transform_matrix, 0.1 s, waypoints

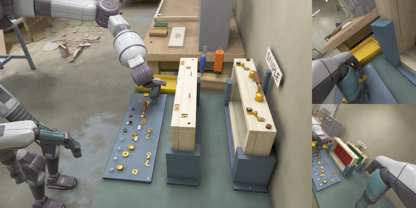R 620 -516 347, 25 15 -96, 84 46 29, 119, tips 21 -14 152, 30 130 154, 6 130 155. L 746 191 0, 0 0 -100, -8 -100 0, 15, tips 24 -33 133, 26 -83 135, 8 -54 93. Base. Camera 952 -829 783, -16 77 -62, 99 15 -6
right matrix: -0.486 0.836 0.252 0.620 0.874 0.463 0.151 -0.516 0.009 0.294 -0.956 0.347; gripper: 0.119; thumb: 0.021 -0.014 0.152; index: 0.030 0.130 0.154; middle: 0.006 0.130 0.155
left matrix: 0.997 -0.077 -0.002 0.746 -0.077 -0.997 0.002 0.191 -0.002 -0.002 -1.000 0.000; gripper: 0.015; thumb: 0.024 -0.033 0.133; index: 0.026 -0.083 0.135; middle: 0.008 -0.054 0.093
base: 0.000 0.000 0.000

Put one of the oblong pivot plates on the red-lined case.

right matrix: -0.486 0.836 0.252 0.620 0.874 0.463 0.151 -0.516 0.010 0.294 -0.956 0.346
left matrix: 0.997 -0.077 -0.002 0.744 -0.077 -0.997 0.001 0.195 -0.002 -0.001 -1.000 0.004; gripper: 0.010; thumb: 0.024 -0.038 0.133; index: 0.026 -0.078 0.135
